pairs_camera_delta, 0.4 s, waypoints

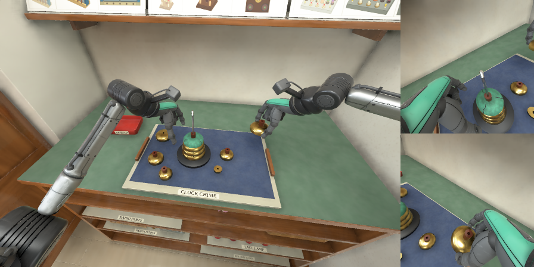R 203 -22 528, -29 72 63, -4 -67 74, 38, tips 15 10 124, 14 82 125, 6 45 63, -10 43 56, -22 42 51. L -75 -11 537, 28 75 60, -21 66 -72, 58, tips 15 3 124, 15 -96 126, 6 -43 75, -10 -41 66, -21 -39 60. Base. Camera 484, 1 -74 -68

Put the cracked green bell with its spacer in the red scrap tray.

R: position x=-1 y=-1 z=-1 rotation rx=+0.1 ry=+0.1 rz=+0.0 grip=-15 thumb thumb_x=+2 thumb_y=+28 thumb_z=-5 index index_x=+3 index_y=-28 index_z=-5 middle middle_x=+0 middle_y=+0 middle_z=+0 ring ring_x=+0 ring_y=+0 ring_z=+0 little little_x=+1 little_y=+0 little_z=+1 | L: position x=+8 y=+6 z=+3 grip=+1 index index_x=+0 index_y=+0 index_z=+0 middle middle_x=+0 middle_y=+0 middle_z=+0 ring ring_x=+0 ring_y=+0 ring_z=-1 little little_x=+0 little_y=+0 little_z=+0 | base forward=+0 left=+0 turn_left=+0.0
